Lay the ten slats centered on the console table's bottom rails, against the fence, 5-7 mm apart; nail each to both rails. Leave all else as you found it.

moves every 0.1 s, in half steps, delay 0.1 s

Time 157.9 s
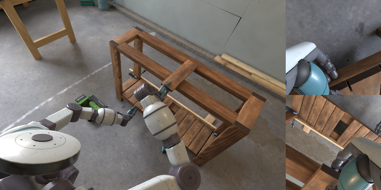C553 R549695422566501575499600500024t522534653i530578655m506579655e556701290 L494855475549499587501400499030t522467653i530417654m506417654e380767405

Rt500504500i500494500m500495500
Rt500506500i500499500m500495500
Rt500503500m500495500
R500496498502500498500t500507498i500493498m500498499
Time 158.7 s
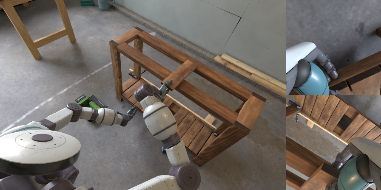C553 R549692422566490574507599508014t521538654i530571655m506572654e556701289 L494855475549499587501400499030t522467653i530417654m506417654e380767405

R465492464529500475500t504532488
R455510451529500475500
R446526438529500475500i500481493
R441538432526500477500e504548462 Lm500496501
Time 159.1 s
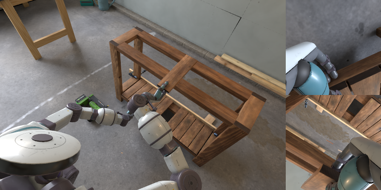C553 R543689416563467571522594525014t521537654i529571654m506572653e558707283 L494855475549499587501400499030t522467653i530417654m505417655e380767405

R439552431524500478500e499550468
R442560436524500480500
R448570442522500482500
R453578447518500484500
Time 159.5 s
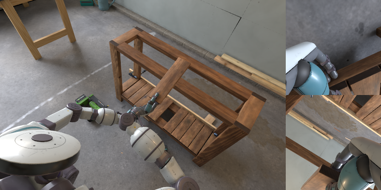C553 R529699399555443562537582543014t521537654i530570655m507572653e558718275 L494855475549499587501400499030t522467653i530417654m506417654e380767405

R457584449516500483500e486560477
R458586454516500485500e482560482 Lm500496502
R458586456515500487500e480562482
R458586456515500489500e480560484
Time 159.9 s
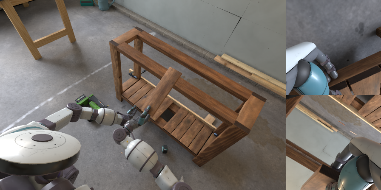C553 R519716388548431555545573552014t521537654i530570655m507572653e555731270 L494855475549499587501400499030t522467653i530417654m506417654e380767405

R460586456511500491500e477556486
R464588458507500493500e478554482
R466590462e475552485
R469594467e475550487
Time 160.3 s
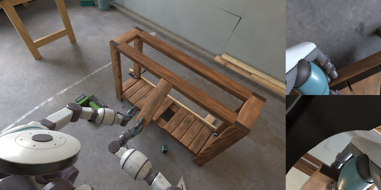C553 R510735378543425550549566557014t521537654i530570655m507572653e551744266 L494855475549499587501400499030t522467653i530417654m506417654e380767405

R478596478496500504500e477542490
R491598491491500509500t505532487m500493497e479538490
R504598504484500515500e481530494
R511598515480500516500e484524494
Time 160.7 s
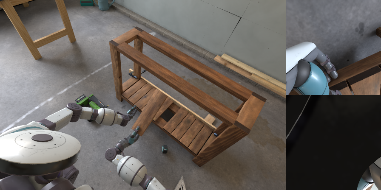C553 R505754373545427551548568555014t521538654i530571655m507572653e546754263 L494855475549500587501400499030t522467653i530417654m506417655e380767405

R516594522478500518500e488518497
R520594524478500520500e490514499
R525590529480500518500e492510503 Lm499496501
R531588533484500515500e491510507
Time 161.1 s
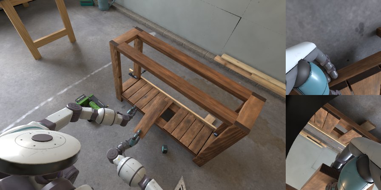C553 R509778378555443562537582543013t522538653i530571655m506573654e543758262 L494855475549500587501400499030t522467653i530417654m506417655e380767405

R536584542487500511500e491510513
R542580546491498507500e490508519
R545576551493498505500e490508523
R549574553494500503500e487508527 Lm500496502
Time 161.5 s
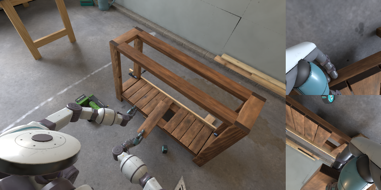C553 R515796385559454566530589535014t522538653i530571655m506573654e540761265 L494855475549499587501400499030t522467653i530417654m505417654e380767405

R549572555496500504500e485510533
R549572555496498504500e482510534
R549572555496498504500e480512536
R549572553496500504500e476512540
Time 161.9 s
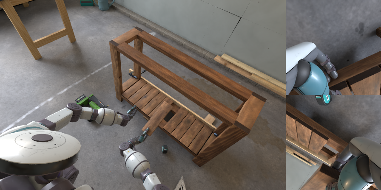C553 R527814399560458568527591531013t522538653i530571655m506573653e537763272 L494855475549500587501400499030t522467653i530417654m506417654e380767405

R549572555496500504500e473512544
R549572555496498504500
R547570553496498504500t506532488i499480492m500493498
R545566551496500504500
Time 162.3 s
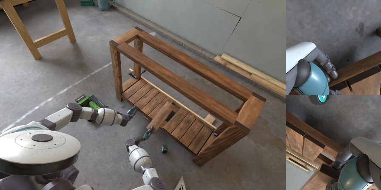C553 R538831411561462569525592529013t522538653i530571655m506573653e530767281 L494855475549500587501400499030t522467653i530417654m506417655e380767405

R540556546496500504500
R534548540496500504500
R532542537496500504500
R529538535496498504500e470504543
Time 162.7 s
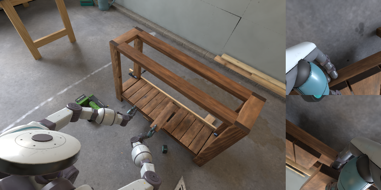C553 R547844420562465570523594526014t522538653i532571655m506573654e522770291 L494855475549500587501400499030t522467653i530417654m506417655e380767405

R518522522e483498528 Lm500496501
hold
hold
R502498500
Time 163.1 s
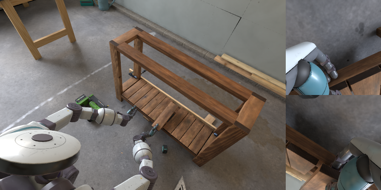C553 R551849425562468571521595525014t522538653i532571655m506573654e518770297 L494855475549500587501400499030t522467653i530417654m506417654e380767405

R500500502500500500500
R500506502495502506500
R498512502492504515500 Lm500496502
R498514502490504519500
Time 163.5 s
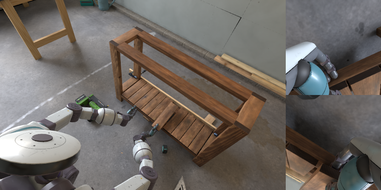C553 R551850425564471572518596522014t522538653i532571655m506573654e518770297 L494855475549499587501400499030t522467653i530417654m506416654e380767405

R498516502488504519500
R500514502493502511500
R500512502 Lm500497502
R500508502
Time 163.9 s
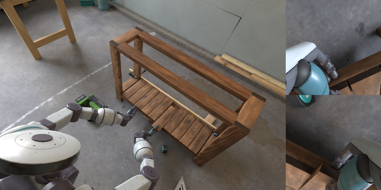C553 R551854426568485572506599514014t522538653i532571655m506573654e520769297 L494855475549499587501400499030t522467653i530417654m506416654e380767405

R500502500
hold
hold
R500500500500500500500t504524492i498485494m500494498
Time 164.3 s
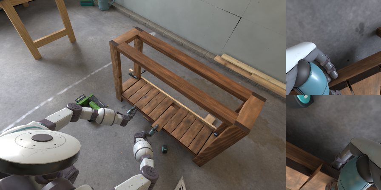C553 R551856426568486572506599514014t522538653i532571655m506573654e519769297 L494855475549500587501400499030t522467653i530417654m506417655e380767405

Rt501509498i499495498m500498499
Rt500499500i500501500m500501500 Lm499496501
hold
Rm500501500
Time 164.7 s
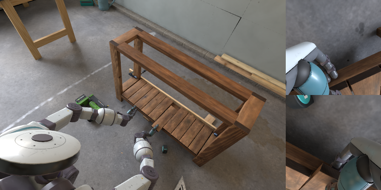C553 R551856426568486572506599514016t522536654i531572655m506574654e519769297 L494855475549500587501400499030t522467653i530417654m506417655e380767405

Rt500500499i500501500m500501500
Rt500497500i500502500m500503500
Rt500494500i500508500m500507500
Ri499512499m500508500
Rt499498500i499508499m500505500
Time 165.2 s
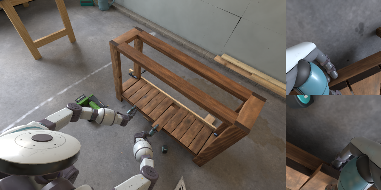C553 R551855426568486572506599514024t522533653i532576655m506578654e519769297 L494855475549499587501400499030t522467653i530417654m505416654e380767405

Rt499502500i499503500 Lm500497501
Ri499500500
Ri499499500
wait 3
R496500498
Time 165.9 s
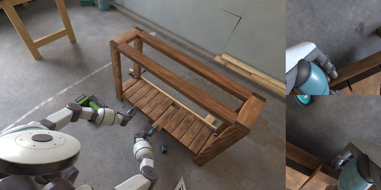C553 R551856426568485572506599514030t521533653i530583654m506583655e519769297 L494855475549499587501400499030t522467653i530417654m506416654e380767405

R480500478
R464500456
R451500445e523506456
R451498443500502500500e520504460
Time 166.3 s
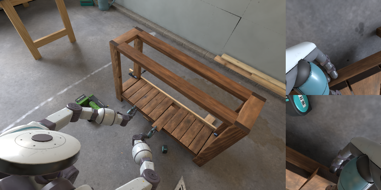C553 R545855419568486572506599514030t521533653i530583654m506583655e521770293 L494855475549499587501400499030t522467653i530417654m506416654e380767405

R474484459492510501500
R498468476484518502500
R509458487479524504500 Lm501497502
R509464487479524504500
